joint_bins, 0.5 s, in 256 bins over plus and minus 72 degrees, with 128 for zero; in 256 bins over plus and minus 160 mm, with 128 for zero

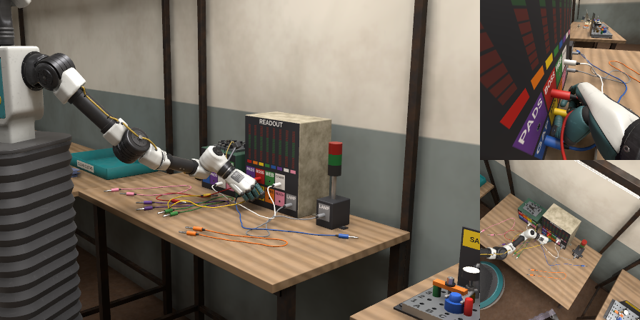R joints 17 38 45 -16 -52 135, 406 -728 885, 51 -32 -80, -53 -85 0, 9, tips 17 31 107, 18 66 108, 6 44 71, -10 41 63, -21 39 58. Torso joints 457. Base. Camera -1394 -1386 1435, 91 37 -21, 38 -93 0

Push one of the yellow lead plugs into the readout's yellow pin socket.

128 128 128 128 128 128 43 128 127 126 128 127 128 128 129 132 128 128 132 128 128 128 128 128 128 128
